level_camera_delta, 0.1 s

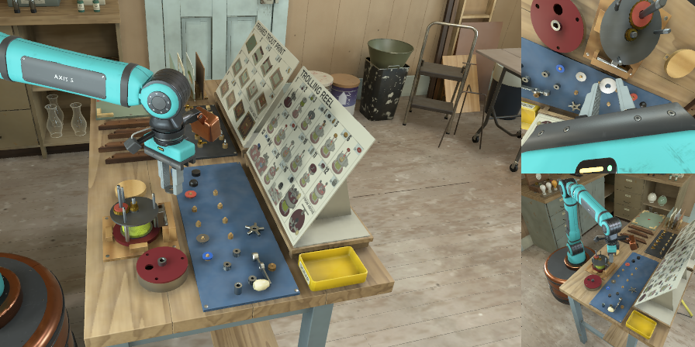R -167 616 881, 0 100 0, -81 0 59, 28. Camera 742, 3 54 84, 100 -6 0

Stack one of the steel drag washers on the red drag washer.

R443468486500503500472
